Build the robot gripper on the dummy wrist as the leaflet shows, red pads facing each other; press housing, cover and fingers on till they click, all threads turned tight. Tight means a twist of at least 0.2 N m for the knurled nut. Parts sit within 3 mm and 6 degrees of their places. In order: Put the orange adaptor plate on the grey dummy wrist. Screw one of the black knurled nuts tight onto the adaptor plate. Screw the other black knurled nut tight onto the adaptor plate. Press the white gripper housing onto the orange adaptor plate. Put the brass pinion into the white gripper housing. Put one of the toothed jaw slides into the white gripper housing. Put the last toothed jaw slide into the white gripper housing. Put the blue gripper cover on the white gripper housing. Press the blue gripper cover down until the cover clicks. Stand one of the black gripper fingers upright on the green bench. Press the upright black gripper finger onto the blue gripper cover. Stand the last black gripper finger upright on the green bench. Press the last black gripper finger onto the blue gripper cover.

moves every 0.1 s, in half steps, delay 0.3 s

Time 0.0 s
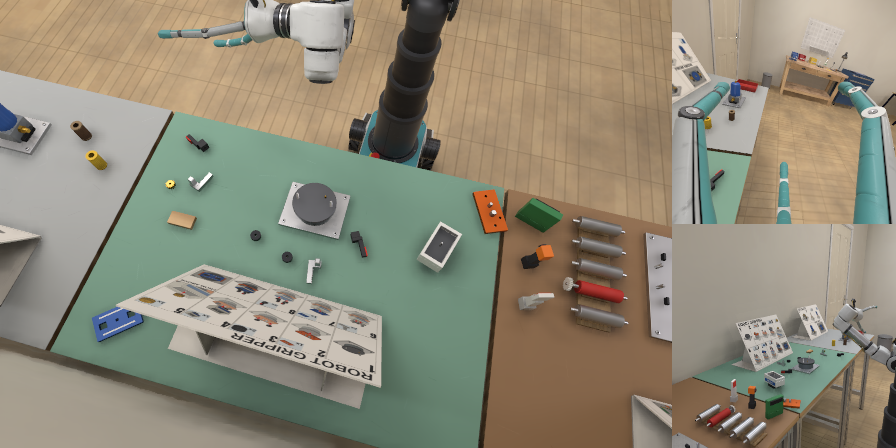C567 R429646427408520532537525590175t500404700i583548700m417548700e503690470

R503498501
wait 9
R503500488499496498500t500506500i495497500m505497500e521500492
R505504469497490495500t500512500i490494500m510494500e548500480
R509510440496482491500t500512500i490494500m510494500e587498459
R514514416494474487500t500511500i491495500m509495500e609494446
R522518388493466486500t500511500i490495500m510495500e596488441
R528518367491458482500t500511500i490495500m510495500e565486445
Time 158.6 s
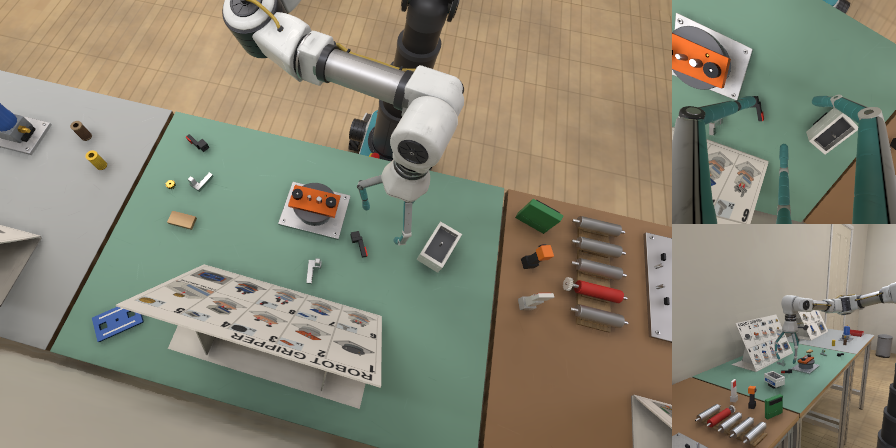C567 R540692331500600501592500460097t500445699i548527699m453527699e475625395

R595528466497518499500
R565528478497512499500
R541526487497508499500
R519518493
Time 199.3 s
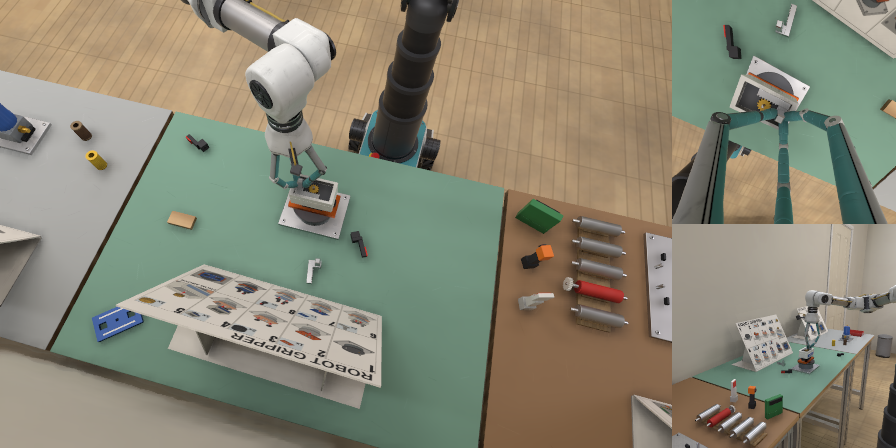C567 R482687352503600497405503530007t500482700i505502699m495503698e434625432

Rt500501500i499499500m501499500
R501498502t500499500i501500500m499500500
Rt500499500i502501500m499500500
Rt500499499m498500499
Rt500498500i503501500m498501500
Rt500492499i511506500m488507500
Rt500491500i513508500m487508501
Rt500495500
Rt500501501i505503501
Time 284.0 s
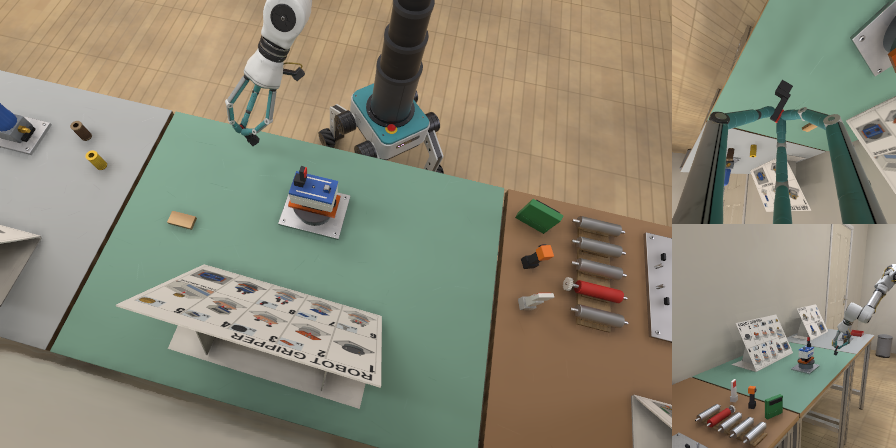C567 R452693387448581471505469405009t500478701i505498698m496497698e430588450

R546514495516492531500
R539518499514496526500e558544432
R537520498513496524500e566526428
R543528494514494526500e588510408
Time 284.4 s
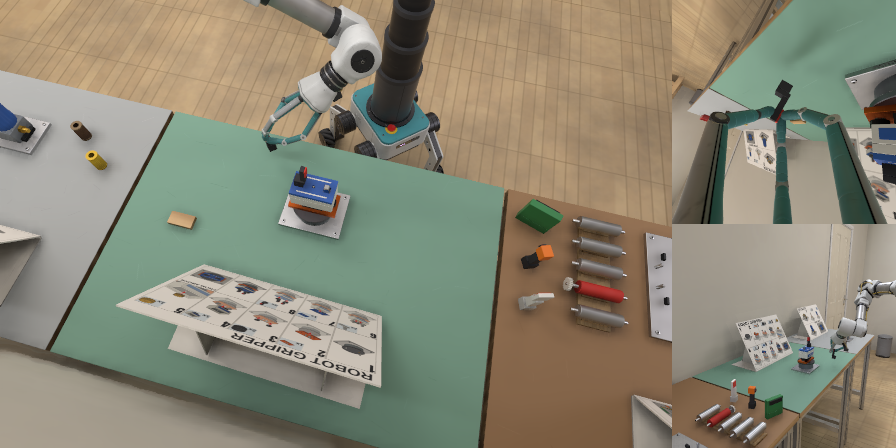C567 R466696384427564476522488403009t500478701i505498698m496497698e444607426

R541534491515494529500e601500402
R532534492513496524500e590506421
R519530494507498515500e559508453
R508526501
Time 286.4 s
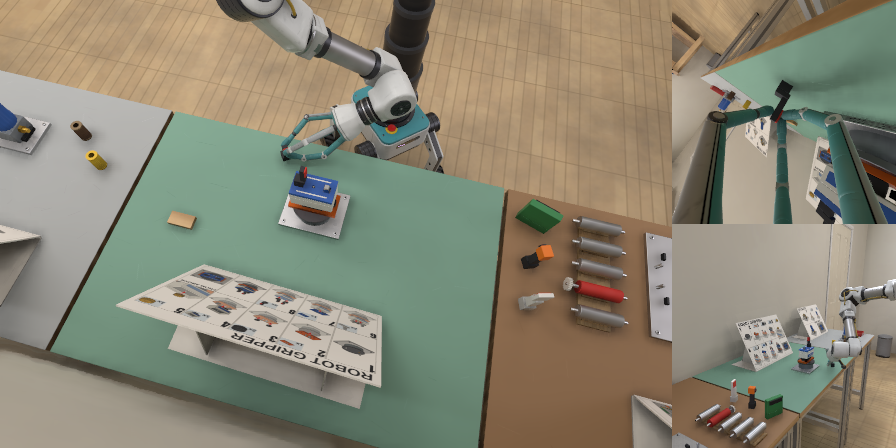C567 R475707382415548479527506404013t500475701i507499698m494499698e466614405

Rt500498499i510509501m489510501
Rt500503500i505505501
Rt500505499
R501498503501500498500t500504500
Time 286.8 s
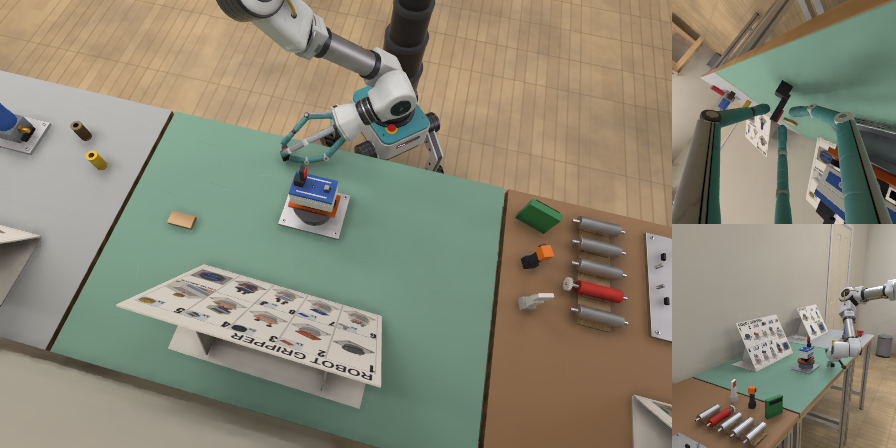C567 R475707382415548479527506404041t500467700i521510699m479510699e466614405

R499496504502500494500
R497496503505500487500
R494494506509498474500
R489492507513498458500
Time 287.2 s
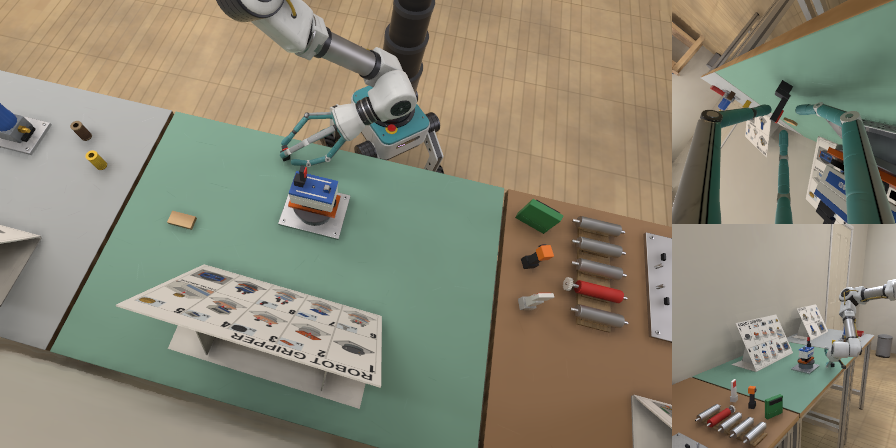C567 R475707382415548479527506404042t500472700i524513700m476513699e466613405

R485492512518496443500
R481490512521496429500
R478492513524494421500
R477492511523494419500
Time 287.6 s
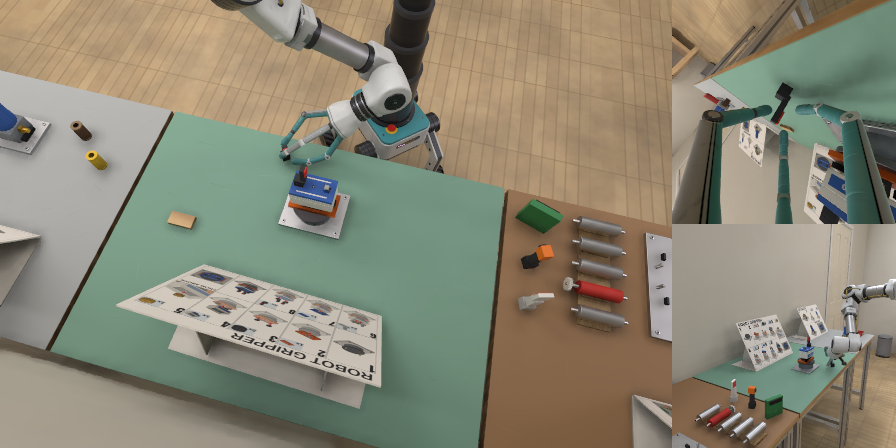C567 R474708383424563482529507405042t500472700i524513700m476513699e454607414

R478494509519494422500e411470668
R480494508517494428500e431480645
R485496507514494437500e455492615
R487496506510496448500
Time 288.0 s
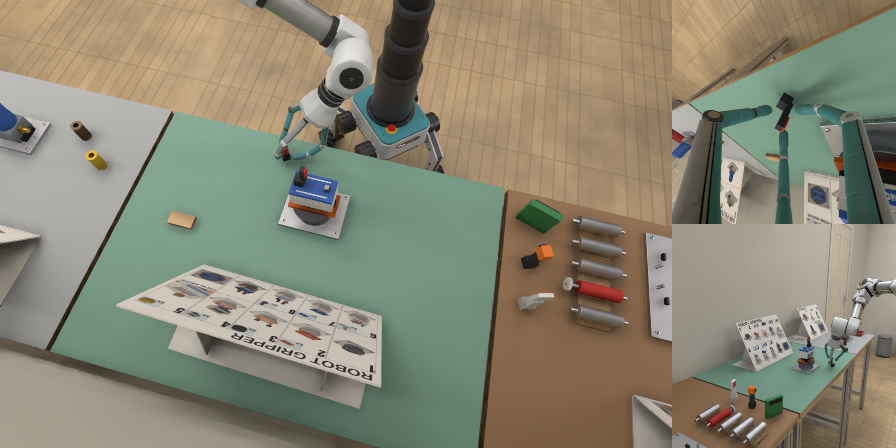C567 R472709385458590491535507406042t500472700i524514700m476513699e434598440

R490498505507496462500
R493498502505498474500
R497498503
hold
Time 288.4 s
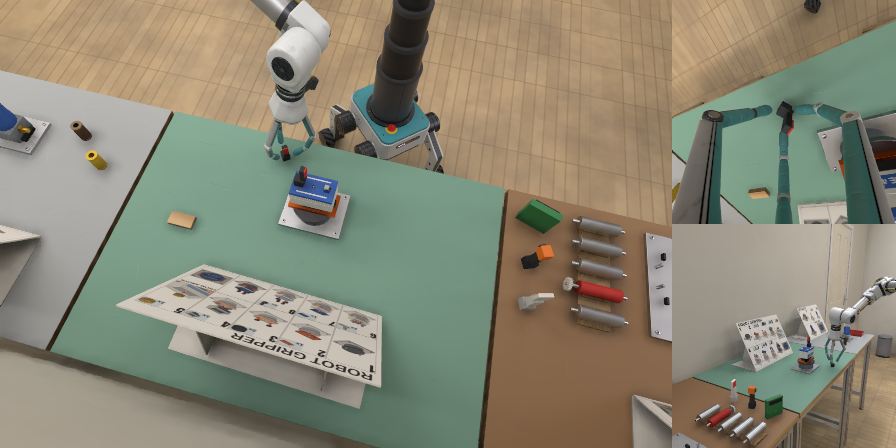C567 R472709387491600498539502408042t500472700i524514700m476513699e428597456

hold
hold
hold
hold
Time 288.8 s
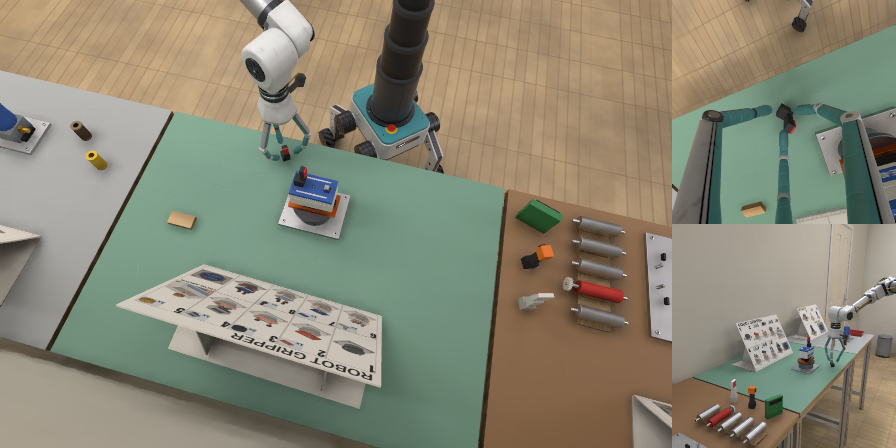C567 R471709387500600500540500408042t500472700i524514700m476513699e428597458

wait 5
R501498504
hold
hold
R501504503t500502499i498499499m501500500
R502512501500502500500t500506498i493496498m507497498
R500522500t500502500i498499500m501500500
R500528500500504500500t500502500i498499500m502499500
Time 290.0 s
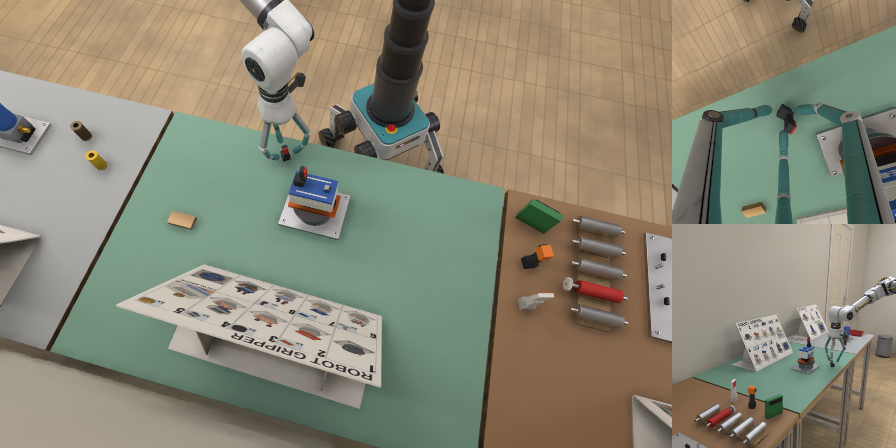C567 R471710387500600500540500408042t500472700i524514700m476513699e428597458

R499526502t500506499i493496498m507496499
R502518501t500500501i501501501m500500501
R502510501t500498501
hold
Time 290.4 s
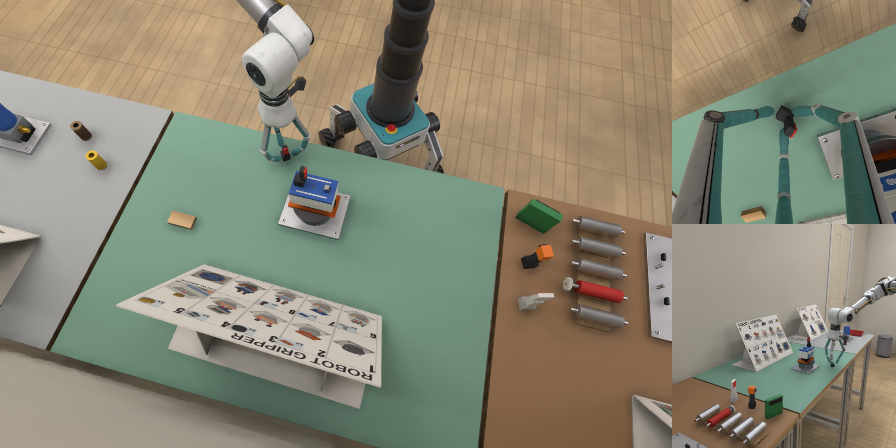C567 R471713387500600501538501408034t500476699i520511699m479512699e428597456

R501500503i502501500
hold
hold
Rt500505500i496497500m504497500
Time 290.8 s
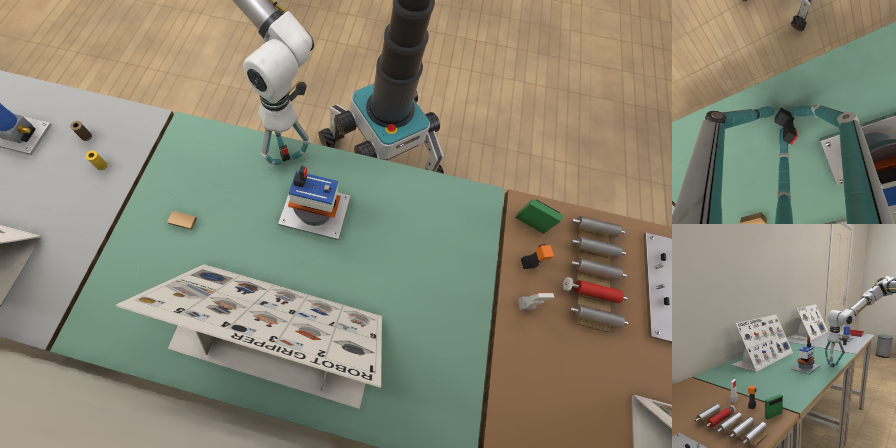C567 R471716387500600500538500407035t500476700i521512700m480512700e429597455

hold
Rt500505500i496498500m505497500
Rt500505500i496498500m505498500
Rt500505500i496498500m505498500
Rt500505500i496498500m505497500
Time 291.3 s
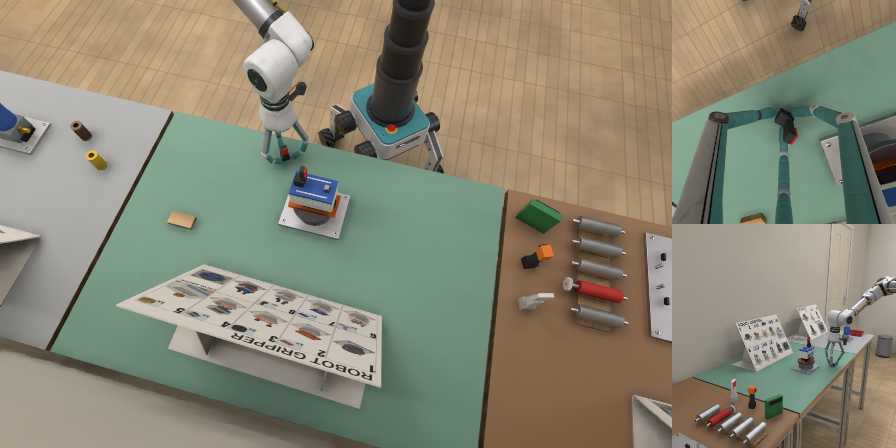C567 R471716387500600500538500407026t500481700i517510699m483509700e429597455

Rt500503499i496498498m504497498
Rt500507497i490494496m510494496
Rt500511495i484491493m516491493
Rt500511496i484491494
